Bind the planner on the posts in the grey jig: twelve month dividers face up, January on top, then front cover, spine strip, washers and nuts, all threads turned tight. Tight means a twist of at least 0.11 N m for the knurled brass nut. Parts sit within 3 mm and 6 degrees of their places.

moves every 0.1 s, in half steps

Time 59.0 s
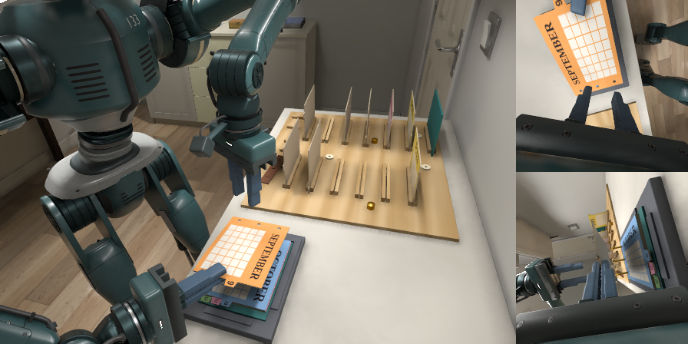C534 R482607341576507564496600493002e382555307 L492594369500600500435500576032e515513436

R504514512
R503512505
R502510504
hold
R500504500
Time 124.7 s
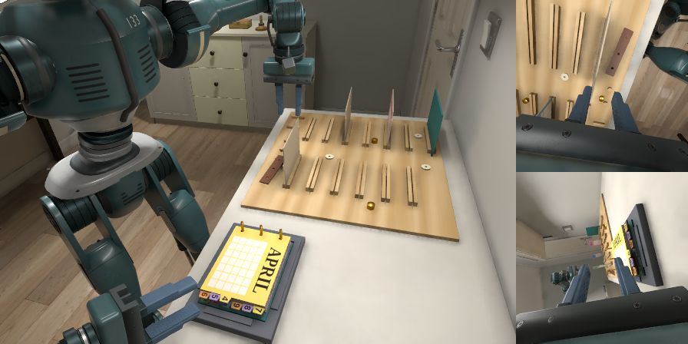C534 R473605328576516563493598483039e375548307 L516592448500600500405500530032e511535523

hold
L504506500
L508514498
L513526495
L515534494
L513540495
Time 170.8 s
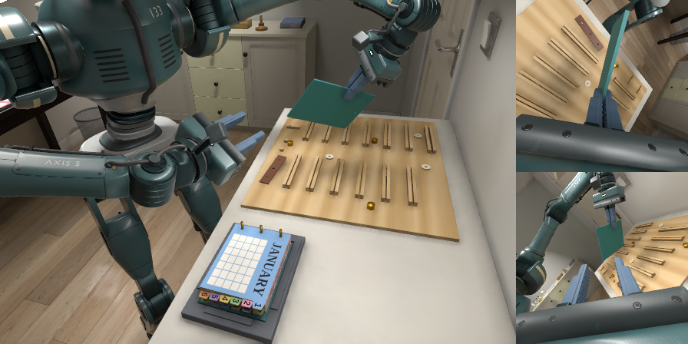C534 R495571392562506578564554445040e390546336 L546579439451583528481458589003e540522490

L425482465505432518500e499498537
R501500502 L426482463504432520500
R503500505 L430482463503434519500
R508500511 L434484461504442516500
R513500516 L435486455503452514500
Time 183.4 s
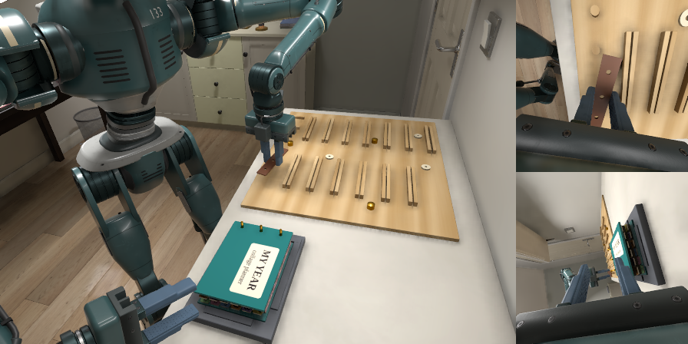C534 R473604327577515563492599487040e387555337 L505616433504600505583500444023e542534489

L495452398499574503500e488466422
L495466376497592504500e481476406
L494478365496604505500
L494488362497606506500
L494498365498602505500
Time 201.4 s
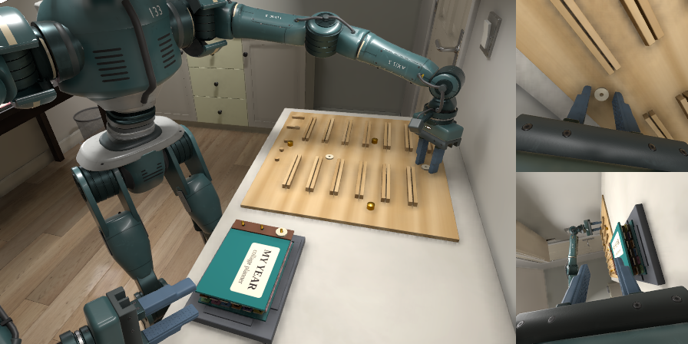C534 R473604327577515563492599487040e387554337 L600627433500600500465500594035e539552471

hold
hold
hold
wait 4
L502500499
L501494497
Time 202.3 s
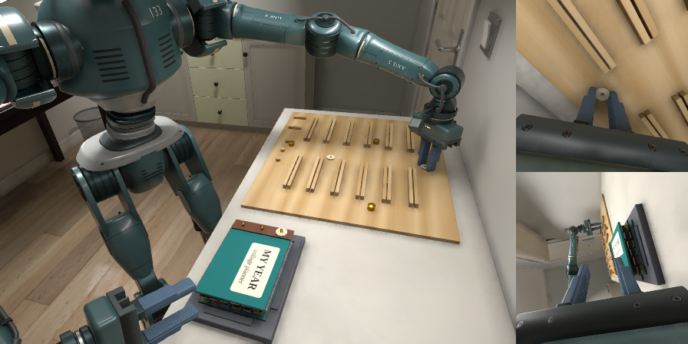C534 R473604327577515563492599487040e387554337 L600627433500600500465500594019e539552471

L499478498
L492462498
L474454489
Re500498500 L451456476500502500500e512444544
L424460464
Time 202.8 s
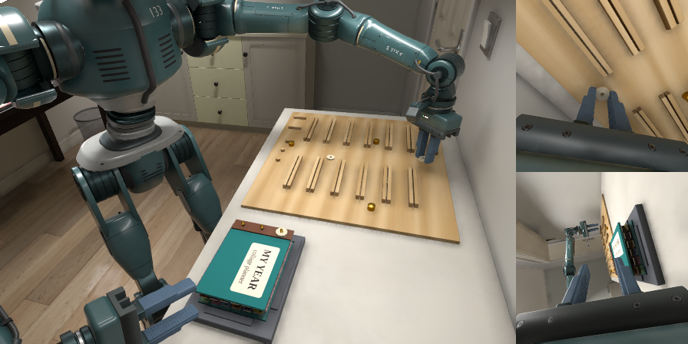C534 R473604327577515563492599487040e387554337 L595618430500600500465500594019e542543479

L400466454500502500500
L388472447501504502500
L384478444
L386484443501502502500
L384490444500502500500
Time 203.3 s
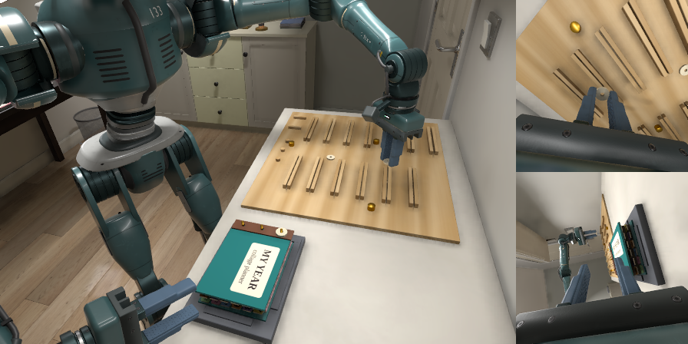C534 R473604327576515563492599487040e388554337 L568611417500600500467500594019e542533483

L381494443498504501500e493478470
L381496443e490478460
L383496442501502502500
L384498444501502502500
L384498444501504502500
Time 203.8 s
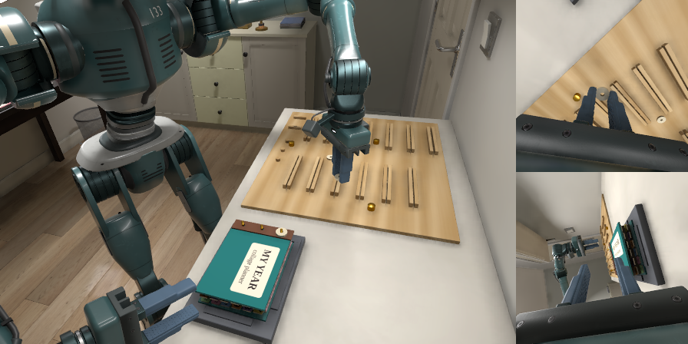C534 R473604327576515563492599487040e388554337 L540610403500600500469500595019e539528472

L384498444
L381496443500502500500
L382498445500502500500
L384500444498504501500e456494422
L385502446
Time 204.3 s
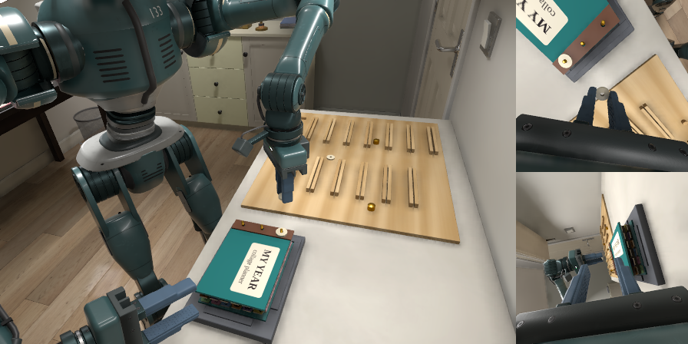C534 R473604327576515563492599487040e388554337 L506609387500600500472500596019e530526452

L390504448
L397506451500502500500
L424506464
L451504476
L476502488
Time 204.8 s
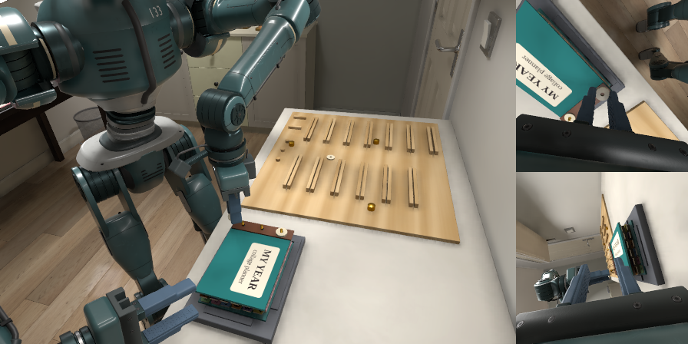C534 R473604327577515563492599487040e388554337 L485610376501600500473500596019e518528436

hold
hold
hold
L514502504
L524504507
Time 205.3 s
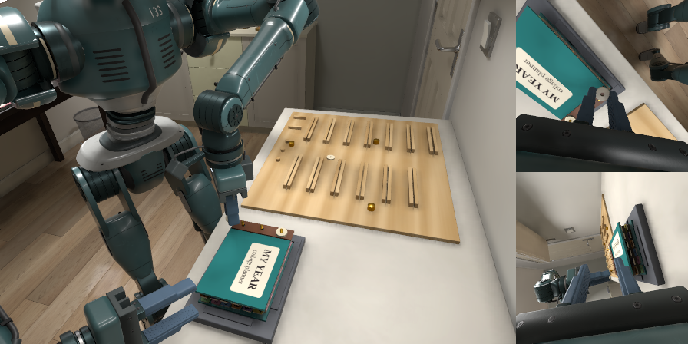C534 R473604327577515563492599487040e388554337 L484611375501600500473500596019e518528436

L530506509
L528506505
L517508502
L507508501
L500506500
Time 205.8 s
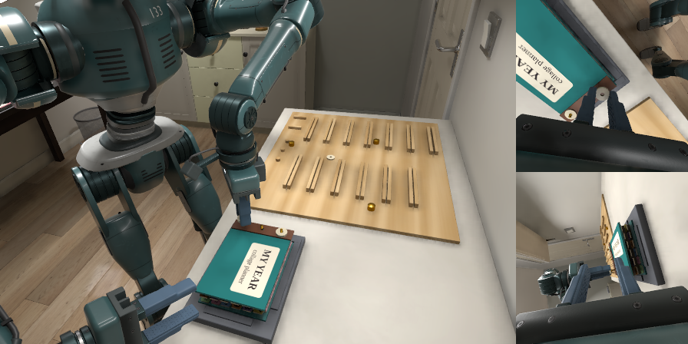C534 R473604327577515563492599487040e388554337 L489613377500600500473500596019e521529439

L500506500
L500506500
L500508500
L500508500
L500508500
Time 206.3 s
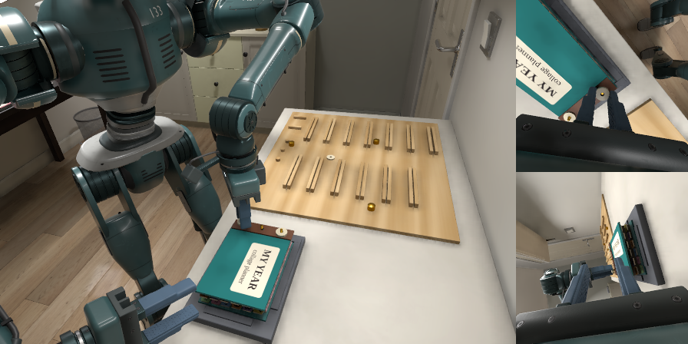C534 R473604327577515563492599487040e388554337 L489614377500600500473500596019e520530438

hold
L500504500
hold
hold
hold
L500502500
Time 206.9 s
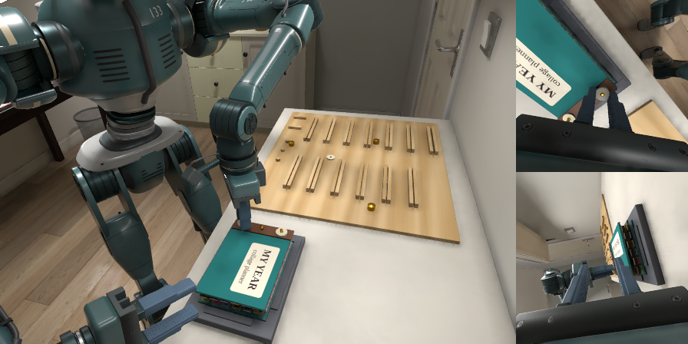C534 R473604327577515563492599487040e388554337 L489615377500600500473500596019e520531438

hold
L500504500
L500504500500500500510
L500504500500500500509
hold
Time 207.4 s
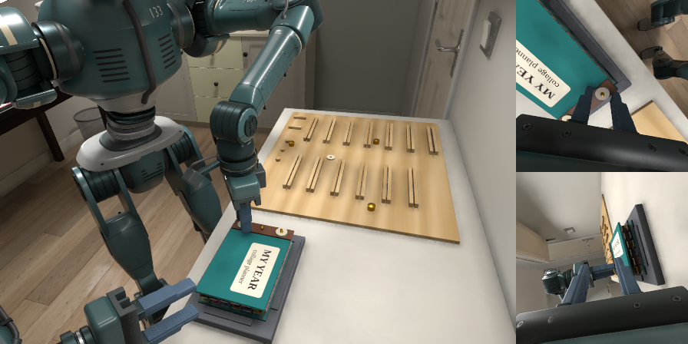C534 R473604327577515563492599487040e388554337 L489616377500600500473500596028e520531438

L500500500
L500498500500500500506
L501488502
L503478505
L515468519500502500500
L530464539500506500500
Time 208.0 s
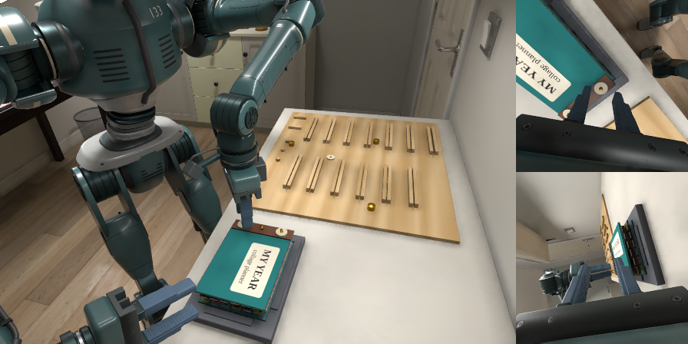C534 R473604327577515563492599487040e388554337 L490612378501600500474500596034e522529440

L551472566500508500500
L568486588500510500500
L577502602501510502500
L580508607500510500500e552492610
L581512609502512499500e543494615
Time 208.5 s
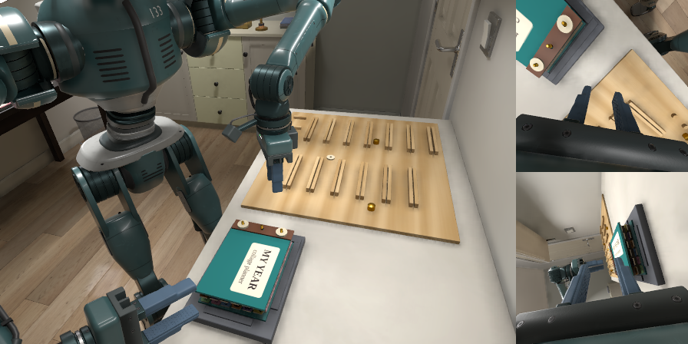C534 R473604327576515563492599487040e388554337 L507609401500600499482500598034e536524464

L580510607502512499500e534500618
L582512606502512499500e526506625
L582512606500512500500e518524631
L579514605500510500500e508538634
L579520605502510499500e497548631
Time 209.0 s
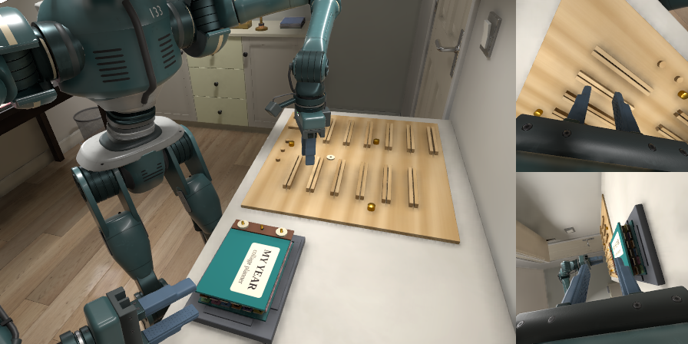C534 R473604327577515563492599487040e387554337 L525612426500600499492501600034e541528498

L575526603502510499500e486548618
L571528594502508499500e480536602
L554524571e481522567
L534518547502504499500
L516510521
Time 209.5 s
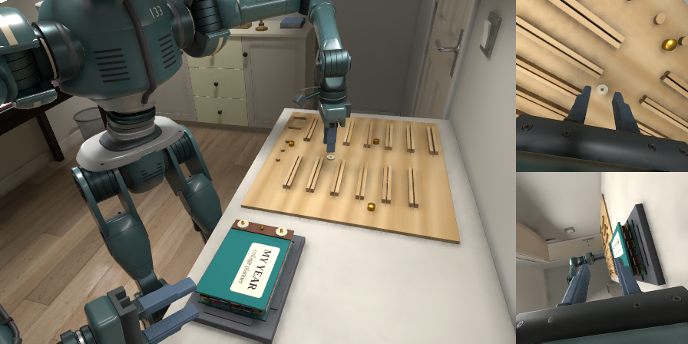C534 R473604327576515563492599487040e387554337 L542618449500600500498500600034e537537520

hold
L502500499
hold
hold
L501506497500510500500
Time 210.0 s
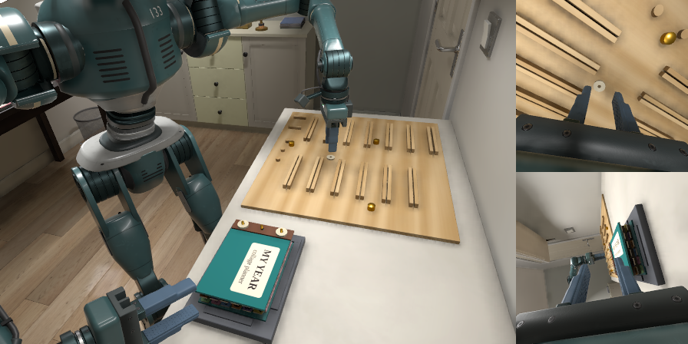C534 R473604327577515563492599487040e387554337 L543619451500600500500500600034e537537521

L503514496500522500500
L503524496500524500500e504514491
L503532496500520500500
L501532497500512500500
L499526498
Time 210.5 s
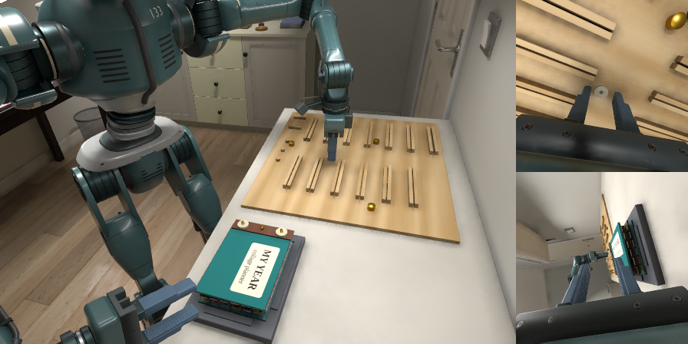C534 R473604327577515563492599487040e387554337 L544626450500600500517500599034e538539518

L500516500
L500508500
hold
hold
L500504500500500500465
hold
